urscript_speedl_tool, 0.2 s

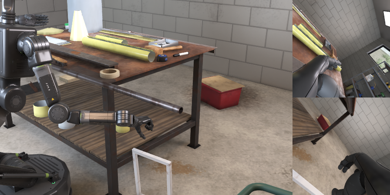R -4 852 1605, 39 91 16, 49 -35 80, 49, tips 14 15 125, 24 79 125, 6 79 125, -10 40 66, -21 39 60. L -667 322 2127, 80 -8 -60, -60 -7 -80, 96, tips 15 12 123, 21 -106 124, 4 -106 125, -13 -107 122, -28 -104 102. Camera 1410, 0 38 93, 100 1 0

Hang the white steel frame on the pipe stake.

speedl(in_tool([-0.012, 0.037, 0.044, 0.02, -0.16, -0.15]), a=5) # right
rq_move(124) # right
set_thumb([0.000, 0.000, 0.000]) # right
set_index([0.000, 0.000, 0.000]) # right
set_middle([0.000, 0.000, 0.000]) # right
set_ring([0.000, 0.000, 0.000]) # right
set_little([0.000, 0.000, 0.000]) # right
speedl(in_tool([0.001, -0.001, -0.002, 0.00, 0.00, 0.00]), a=5) # left
rq_move(0) # left
set_thumb([0.000, 0.000, 0.000]) # left
set_index([0.000, 0.000, 0.000]) # left
set_middle([0.000, 0.000, 0.000]) # left
set_ring([0.000, 0.000, 0.000]) # left
set_little([0.000, 0.000, 0.000]) # left
